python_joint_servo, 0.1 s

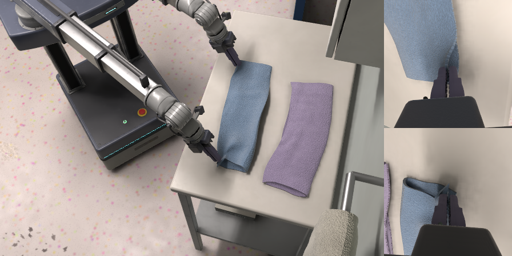R joints -15 182 188 12 -68 61, 871 95 837, 32 28 -90, -68 -60 -43, 3. L joints 15 38 41 -12 -68 -61, 590 360 837, 32 28 -91, -68 -60 -43, 3. Torso joints 564. Camera 1419 -190 2105, -47 19 -86, 51 86 -9
right.servo_j([-0.259, 0.182, 0.188, 0.209, -1.179, 1.067])
right.gripper.move(0.003)
left.servo_j([0.260, 0.038, 0.041, -0.206, -1.179, -1.066])
left.gripper.move(0.003)
torso.move(0.564)

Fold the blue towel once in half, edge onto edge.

right.servo_j([-0.262, 0.182, 0.188, 0.200, -1.183, 1.071])
right.gripper.move(0.000)
left.servo_j([0.260, 0.038, 0.041, -0.205, -1.180, -1.066])
left.gripper.move(0.000)
